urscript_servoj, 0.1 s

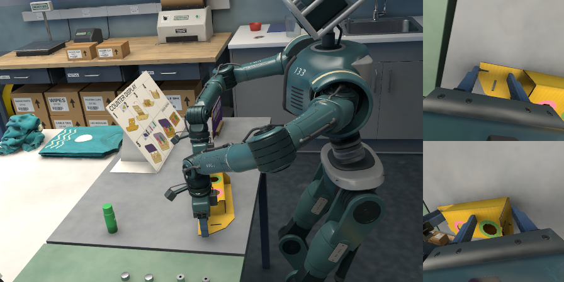R joints 78 14 -92 89 84 -69 72, 437 62 52, -1 30 -96, 4 -95 -30, 77. L joints 98 54 -123 105 90 -61 52, 429 264 15, 0 -6 -100, 5 -100 6, 62. Torso joints 426. Base. Camera 309 1267 781, 7 -89 -44, -100 -3 -9
servoj([1.3650, 0.2434, -1.5984, 1.5558, 1.4637, -1.2044, 1.2571]) # right
rq_move(76) # right
servoj([1.7046, 0.9463, -2.1388, 1.8386, 1.5720, -1.0623, 0.9067]) # left
rq_move(112) # left
set_torso([0.426])
set_base([0.000, 0.000, 0.0000])

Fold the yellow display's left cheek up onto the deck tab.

servoj([1.3597, 0.2216, -1.6166, 1.5313, 1.4580, -1.2160, 1.2595]) # right
servoj([1.7228, 0.9526, -2.1149, 1.8451, 1.6144, -1.0843, 0.8915]) # left
rq_move(118) # left
set_base([0.000, 0.000, -0.0001])
